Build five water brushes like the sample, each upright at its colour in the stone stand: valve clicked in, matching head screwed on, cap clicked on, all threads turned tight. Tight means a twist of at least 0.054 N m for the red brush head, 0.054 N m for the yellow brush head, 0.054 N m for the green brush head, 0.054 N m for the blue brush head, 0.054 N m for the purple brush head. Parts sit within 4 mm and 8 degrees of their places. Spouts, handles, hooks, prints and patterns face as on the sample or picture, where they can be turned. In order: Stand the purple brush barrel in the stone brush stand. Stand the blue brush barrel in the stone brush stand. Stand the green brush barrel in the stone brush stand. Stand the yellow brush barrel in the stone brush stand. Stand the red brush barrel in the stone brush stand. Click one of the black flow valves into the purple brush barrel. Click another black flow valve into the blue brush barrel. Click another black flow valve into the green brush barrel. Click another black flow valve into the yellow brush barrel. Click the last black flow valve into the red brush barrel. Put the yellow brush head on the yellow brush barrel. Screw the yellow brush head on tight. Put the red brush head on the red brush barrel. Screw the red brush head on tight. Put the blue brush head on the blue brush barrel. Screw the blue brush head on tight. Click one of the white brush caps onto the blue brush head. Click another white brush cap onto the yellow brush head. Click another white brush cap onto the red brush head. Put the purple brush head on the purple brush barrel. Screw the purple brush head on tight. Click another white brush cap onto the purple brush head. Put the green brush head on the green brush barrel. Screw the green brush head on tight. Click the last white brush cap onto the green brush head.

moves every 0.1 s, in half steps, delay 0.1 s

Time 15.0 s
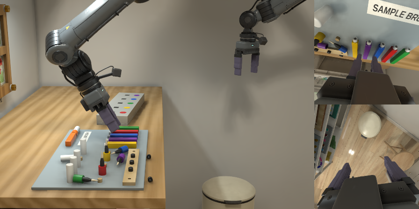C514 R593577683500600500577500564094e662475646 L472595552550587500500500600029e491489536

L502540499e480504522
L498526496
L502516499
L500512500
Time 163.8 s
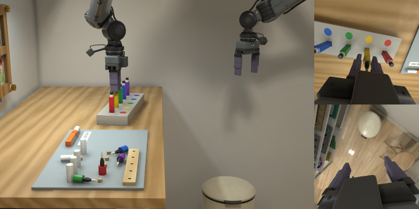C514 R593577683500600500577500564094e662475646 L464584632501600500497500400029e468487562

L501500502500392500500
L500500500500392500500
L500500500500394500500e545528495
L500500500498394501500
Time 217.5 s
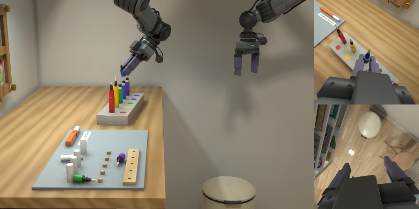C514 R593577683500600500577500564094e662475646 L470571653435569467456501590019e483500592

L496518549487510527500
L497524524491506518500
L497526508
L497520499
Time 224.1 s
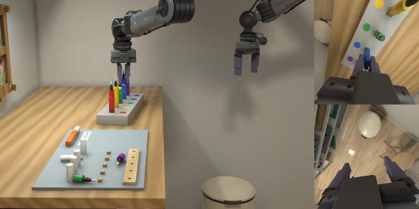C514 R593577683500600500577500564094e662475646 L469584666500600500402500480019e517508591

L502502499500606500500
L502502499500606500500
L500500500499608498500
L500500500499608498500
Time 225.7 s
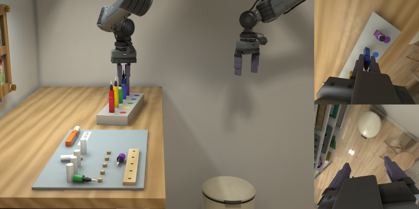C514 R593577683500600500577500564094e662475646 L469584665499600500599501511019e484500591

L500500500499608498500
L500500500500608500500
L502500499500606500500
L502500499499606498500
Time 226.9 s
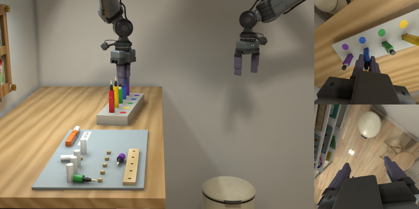C514 R593577683500600500577500564094e662475646 L469584666500600500429500430019e461482599

L500500500500606500500
L500500500500600500510
L500500500500564500500
hold
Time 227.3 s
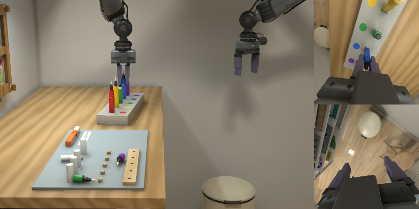C514 R593577683500600500577500564094e662475646 L469584666500600501400500502019e457476603

hold
hold
hold
hold
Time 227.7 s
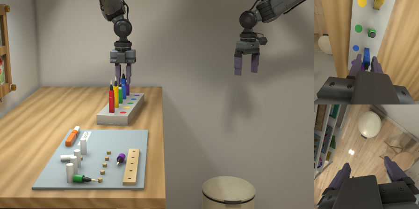C514 R593577683500600500577500564094e662475646 L469584666500600501401500511029e456475603

hold
L500500500500456500500
L500500500500414500500
L501502497500398500500
L500500500500396500500
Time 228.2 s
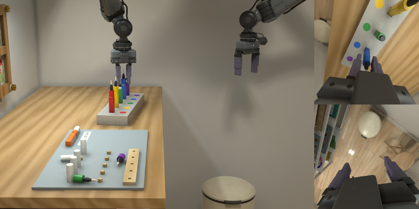C514 R593577683500600500577500564094e662475646 L469584666500600501402500479029e458478601

L500500500500398500500
L500500500500398500500
L500500500498398501500
L500500500498398501500
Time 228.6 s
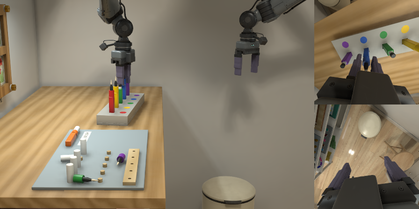C514 R593577683500600500577500564094e662475646 L469584665500600500454500411029e462483597

L501500502500396500500
L500502500500396500500
L500500500500398500500
L500500500501398502500
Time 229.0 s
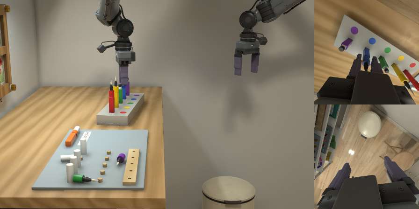C514 R593577683500600500577500564094e662475646 L469584666500600500531500405029e468489595

L500500500501398502500
L500500500500398500500
L501500502500396500500
L500502500500396500500
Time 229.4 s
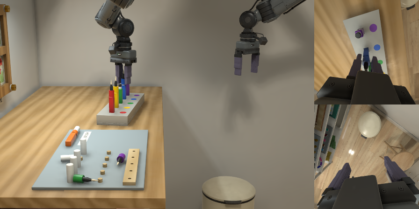C514 R593577683500600500577500564094e662475646 L469584666500600500589500455029e475495592

L502500499500398500500
L500500500498398501500
L501500502500398500500
L500500500500398500500
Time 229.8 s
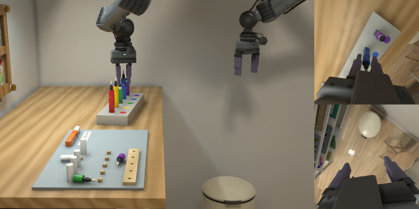C514 R593577683500600500577500564094e662475646 L469584666500600500595500531029e484500591

L499500498500398500500
L501500502501398502500
L501500502499398503500
L500500500498398501500
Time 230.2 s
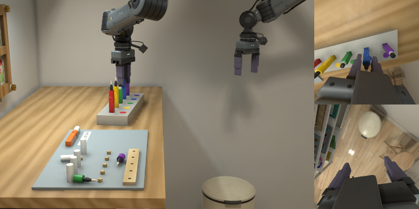C514 R593577683500600500577500564094e662475646 L469584666500600500545500590029e496505590

L500500500500398500500
L500500500501398502500
L500500500501398502500
L500500500501398502500
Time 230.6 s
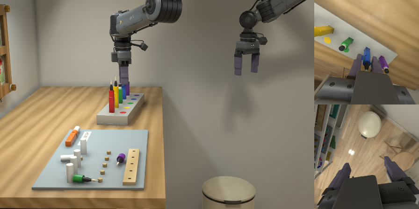C514 R593577683500600500577500564094e662475646 L469584665501600500468500595029e507508589

L500500500501400502500
L500500500498400501500
L499500503498398501500
L499500503500398500483
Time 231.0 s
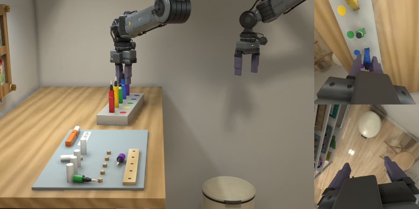C514 R593577683500600500577500564094e662475646 L469584665501600500410501544029e514508590

L502500499501398502500e514500506
L499500498499404503500
L497500499498442501500
L501500502500482500500
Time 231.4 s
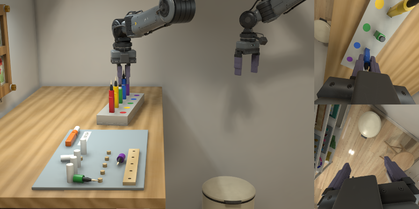C514 R593577683500600500577500564094e662475646 L469584665500600500404500474019e517508592

hold
hold
hold
hold
L500500500500544500500
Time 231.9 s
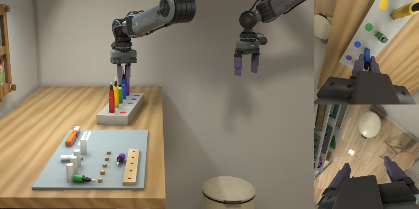C514 R593577683500600500577500564094e662475646 L469584666500600500404500471019e518508592

L500500500500586500500
L500500500499602498500
L500500500499604498500
L500500500501602497500
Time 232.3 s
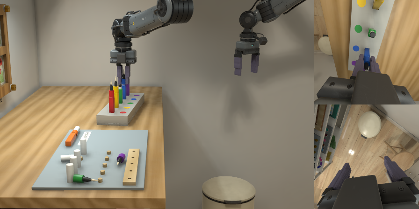C514 R593577683500600500577500564094e662475646 L469584666500600500403500523019e515508590

L502500499502602499500
L502500499500602500500
L502500499499602498500
L501500502499602498500
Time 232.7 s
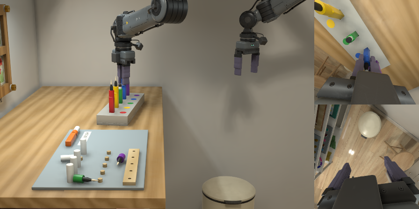C514 R593577683500600500577500564094e662475646 L469584665499600500448499585019e510508588

L500500500499602498500
L502500499499602498500e458492506
L502500499499602498500
L500500500499602498500
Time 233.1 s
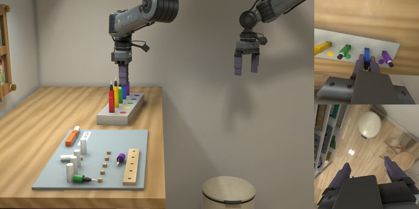C514 R593577683500600500577500564094e662475646 L469584666499600500523500597019e503507589

L500500500499602498500
L500500500499602498500
L502500499499602498500
L502500499499602498500
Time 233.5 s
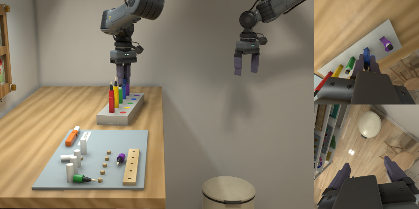C514 R593577683500600500577500564094e662475646 L469584666499600500586500552019e492504590

L500502500499602498500
L500500500499600498500
L500500500500602500500
L500500500500602500500
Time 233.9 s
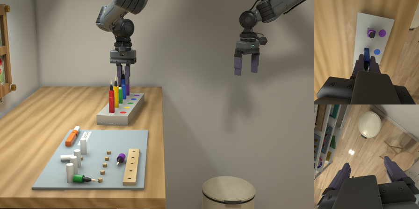C514 R593577683500600500577500564094e662475646 L469584666500600500597500477019e481498591

L502500499498602501500
L502500499498602501500
L499500498499602498500
L499500498499602498500
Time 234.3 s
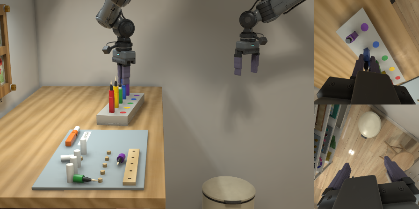C514 R593577683500600500577500564094e662475646 L469584666499600500560501420019e472493593

L500500500500604500500
L500500500500602500500
L500500500498602501500
L500500500498602501500
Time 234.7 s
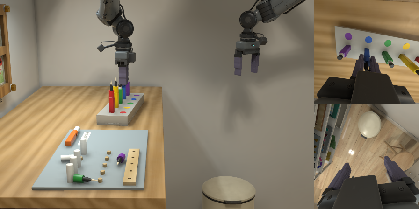C514 R593577683500600500577500564094e662475646 L469584666500600501476501403019e465487596

L500498500500602500500
L500498500500604500500
L500500500500604500500
L500500500500602500500
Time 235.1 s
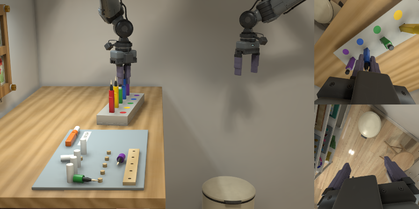C514 R593577683500600500577500564094e662475646 L469584666500600500414500448019e460481599

L500500500499594498510
L500500500499560498500
hold
hold
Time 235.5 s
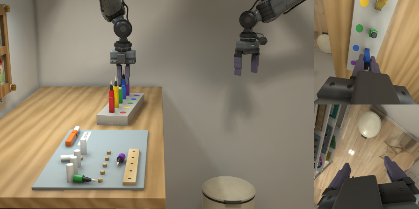C514 R593577683500600500577500564094e662475646 L469585666500600500401500510019e457476603

L500500500500500500500
hold
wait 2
L500500500500456500500
L500500500500412500500
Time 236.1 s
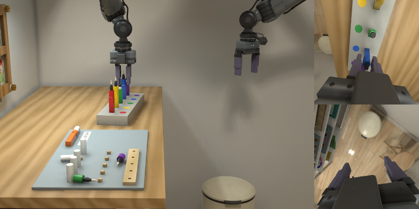C514 R593577683500600500577500564094e662475646 L469585666500600500401500511029e457476603

L500500500500398500500
L500500500501398502500
L500500500501398502500
L500500500500396500500
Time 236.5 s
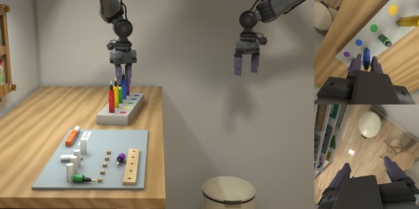C514 R593577683500600500577500564094e662475646 L469584666500600501418500443029e461481599

L500500500500396500500
L500500500500398500500
L502500499500398500500
L500500500500398500500
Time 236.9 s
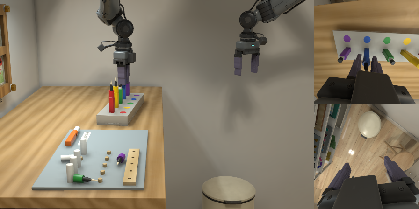C514 R593577683500600500577500564094e662475646 L469584666500600501482500402029e466487596

L501500502500398500500
L500500500500396500500
L500502500500396500500
L500502500500398500500
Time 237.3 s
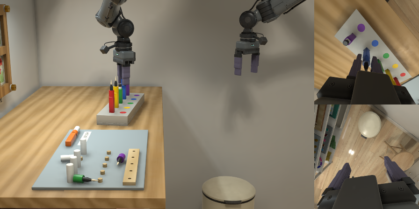C514 R593577683500600500577500564094e662475646 L469584666500600500557500418029e472493593

L502500499500398500500
L502500499500398500500
L500500500500398500500
L500500500498398501500
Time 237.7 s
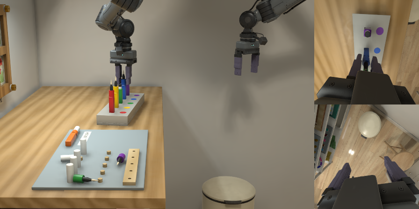C514 R593577683500600500577500564094e662475646 L469584665500600500599500483029e480498591

L500500500498398501500
L501500502500398500500
L500500500501398502500
L500500500501398502500
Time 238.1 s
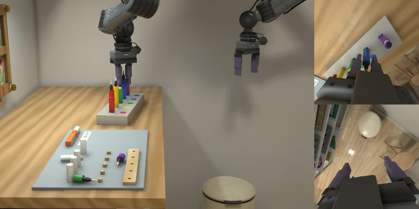C514 R593577683500600500577500564094e662475646 L469584665501600500582500558029e492503591

L500500500500398500500
L501500502500398500500
L501500502501398502500
L500500500499398503500
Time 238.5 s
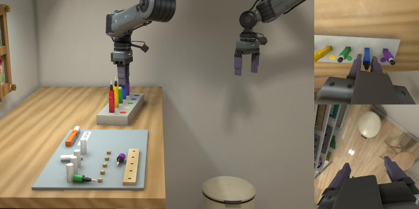C514 R593577683500600500577500564094e662475646 L469584665501600500526500597029e503507590

L500500500498400501500
L501500502500398500500
L498500501501398502500
L500500500499398503500
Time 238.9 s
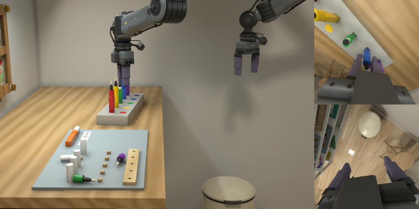C514 R593577683500600500577500564094e662475646 L469585666501600500442501581029e512508590

L500500500499398503500
L500500500501398502484
L500500500500398500500e514500509
L498498501500406500500
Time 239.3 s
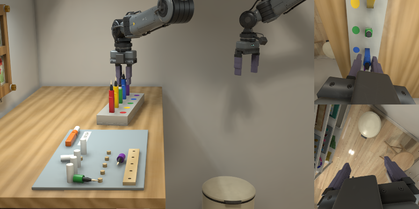C514 R593577683500600500577500564094e662475646 L469585665500600500401500516029e517508591

L498498501498442501500
L500500500
hold
hold
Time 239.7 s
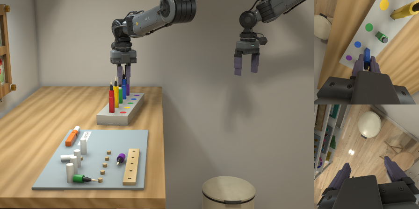C514 R593577683500600500577500564094e662475646 L469584666500600500404500471019e518508593

L500500500500500500500
hold
hold
L500500500500544500500
L500500500500588500500
